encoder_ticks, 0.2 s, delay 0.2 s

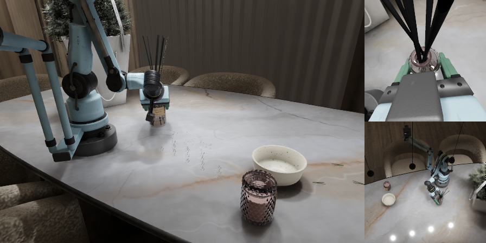R joints 14 12 165 50 97 -96, 225 111 836, 6 76 -64, 100 -9 0, 69. Camera 189 -744 1141, 14 90 -40, 98 -17 -4
2205,2186,3924,2613,3150,959,69

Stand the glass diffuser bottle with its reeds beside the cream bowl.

2206,2040,3766,2614,3151,959,50
